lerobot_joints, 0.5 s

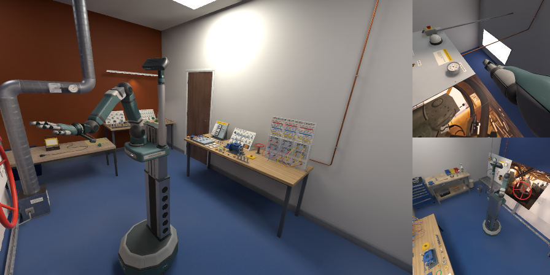R joints -30 12 118 -45 -21, 612 318 1438, 83 23 -50, 33 52 79, 29, tips 55 104 74, 27 144 97, 4 153 102. Torso joints 855. Base. Camera 640 1308 1711, -70 -66 -28, -70 71 5
{"j1.pos": -29.7, "j2.pos": 12.2, "j3.pos": 118.4, "j4.pos": -44.7, "j5.pos": -20.8, "grip.pos": 30, "thumb_x.pos": 55.2, "thumb_y.pos": 104.2, "thumb_z.pos": 74.2, "index_x.pos": 26.8, "index_y.pos": 143.7, "index_z.pos": 96.6, "middle_x.pos": 4.1, "middle_y.pos": 153.0, "middle_z.pos": 101.7, "t1.pos": 854.8, "forward.pos": 0.0, "left.pos": 0.0, "turn_left.pos": 0.0}

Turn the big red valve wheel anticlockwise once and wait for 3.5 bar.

{"done": true}
